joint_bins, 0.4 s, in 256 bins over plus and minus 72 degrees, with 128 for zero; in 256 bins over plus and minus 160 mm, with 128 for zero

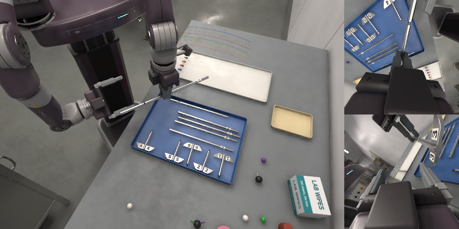R joints 18 64 43 81 -102 -88 32, 353 -56 161, 10 99 0, 77 -8 -64, 94. L joints -20 36 24 91 0 29 -76, 446 50 177, -1 0 -100, -100 10 1, 9. Torso joints 883. Base. Camera 829 -187 717, -46 32 -83, 57 82 0

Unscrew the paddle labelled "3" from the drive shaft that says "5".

124 136 115 113 132 124 148 255 128 128 128 128 128 128 128 0 128 128 128 128
